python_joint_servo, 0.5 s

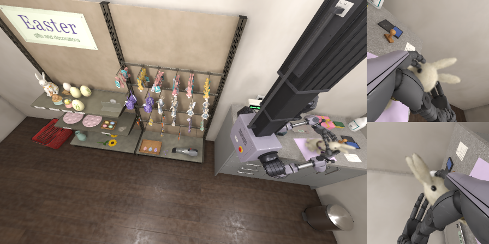R joints 34 -5 83 63 -37 64, 733 -73 194, 30 85 43, 94 -19 -30, 96, tips 14 -5 124, 30 143 97, 5 154 101, -20 144 98, -44 122 86. L joints 58 -12 62 44 -70 47, 737 -43 207, -9 -97 -24, -97 4 23, 96, tips 15 12 123, 28 -120 114, 5 -125 122, -15 -92 121, -42 -114 94. Torso joints 434. Base. Camera -616 -439 1194, 13 59 -80, 99 -15 5
right.servo_j([0.599, -0.085, 1.450, 1.101, -0.649, 1.114])
right.gripper.move(0.096)
right.move_thumb(0.014, -0.005, 0.124)
right.move_index(0.030, 0.143, 0.097)
right.move_middle(0.005, 0.154, 0.101)
right.move_ring(-0.020, 0.144, 0.098)
right.move_little(-0.044, 0.122, 0.086)
left.servo_j([1.010, -0.208, 1.082, 0.766, -1.213, 0.814])
left.gripper.move(0.096)
left.move_thumb(0.015, 0.012, 0.123)
left.move_index(0.028, -0.120, 0.114)
left.move_middle(0.005, -0.125, 0.122)
left.move_ring(-0.015, -0.092, 0.121)
left.move_little(-0.042, -0.114, 0.094)
torso.move(0.434)
base.move(0.000, 0.000, 0.000)

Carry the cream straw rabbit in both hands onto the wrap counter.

right.servo_j([0.584, -0.063, 1.453, 1.151, -0.649, 1.086])
right.move_index(0.031, 0.143, 0.098)
right.move_middle(0.005, 0.153, 0.102)
right.move_ring(-0.020, 0.145, 0.098)
right.move_little(-0.045, 0.122, 0.086)
left.servo_j([1.009, -0.171, 1.098, 0.809, -1.246, 0.814])
left.move_index(0.027, -0.119, 0.115)
left.move_middle(0.005, -0.123, 0.123)
left.move_ring(-0.016, -0.096, 0.122)
left.move_little(-0.043, -0.115, 0.093)
